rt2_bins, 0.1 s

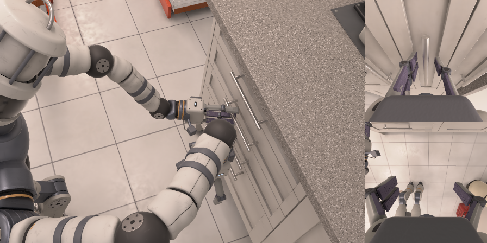R 490 -181 831, 0 0 -100, 0 -100 0, 120. L 689 52 653, 92 -39 -2, 2 0 100, 40. Camera 241 -505 1824, 22 43 -87, 94 -34 6

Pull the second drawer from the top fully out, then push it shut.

0 128 128 128 128 128 128 0 128 128 128 128 128 128 173
